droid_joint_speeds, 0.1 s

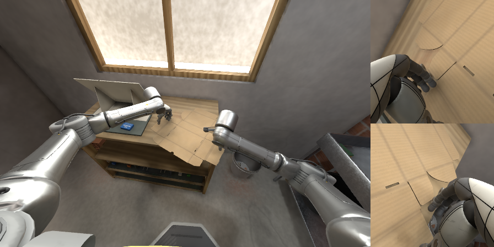R joints 38 36 -50 119 30 -106 67, 561 -161 821, -26 -12 -96, 96 -10 -25, 59, tips 12 13 134, 25 88 135, 7 88 135, -11 89 131. L joints 58 42 -62 88 55 -66 19, 731 184 820, -10 24 -96, -80 56 23, 63, tips 12 -11 134, 25 -90 135, 7 -91 135, -11 -92 131. Torso joints 694. Base. Head 3 45. Camera 138 5 1395, 71 4 -71, 6 -100 0

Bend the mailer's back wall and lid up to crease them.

[0.26, -0.02, 0.29, -0.54, 0.43, 0.18, -0.32, 0.44, 0.000, 0.000, 0.000, 0.000, 0.000, 0.000, 0.000, 0.000, 0.000, 0.000, 0.000, 0.000, -0.30, 0.11, 0.08, 0.75, -0.33, -0.05, 0.55, 0.39, 0.000, 0.000, 0.000, 0.000, 0.000, 0.000, 0.000, 0.000, 0.000, 0.000, 0.000, 0.000, 0.000, 0.000, 0.000, 0.00, 0.00, 0.00]
